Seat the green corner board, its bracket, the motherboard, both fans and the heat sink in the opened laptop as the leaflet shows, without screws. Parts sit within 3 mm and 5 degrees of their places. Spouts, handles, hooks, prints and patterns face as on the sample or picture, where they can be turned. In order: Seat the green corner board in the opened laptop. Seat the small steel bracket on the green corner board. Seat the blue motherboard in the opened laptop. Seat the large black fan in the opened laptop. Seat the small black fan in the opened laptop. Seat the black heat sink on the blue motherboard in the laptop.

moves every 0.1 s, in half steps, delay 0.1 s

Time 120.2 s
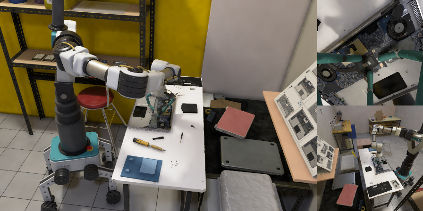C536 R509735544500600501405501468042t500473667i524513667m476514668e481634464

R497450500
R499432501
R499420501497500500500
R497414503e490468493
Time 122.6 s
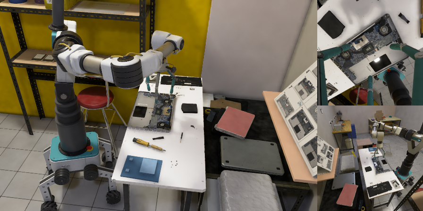C536 R509700544500600500405500468120t500433700i557533699m443533700e477621462

done
